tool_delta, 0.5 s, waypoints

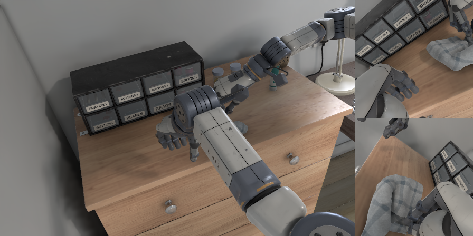R 71 518 647, -23 97 -2, -97 -23 -10, 0, tips 13 41 124, 22 49 125, 4 50 125, -12 51 121, -28 53 109. L -34 469 468, 1 100 0, 46 0 -89, 40, tips 15 -19 124, 21 -74 125, 4 -74 125, -12 -75 122, -27 -77 109. Camera 558, -8 62 78, 99 12 0

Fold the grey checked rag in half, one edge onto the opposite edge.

R500497523499500501500t501507498i500499499m501497499r500498500l500498500 L500500500500500500499t500500499i500499500m500500500r500500500
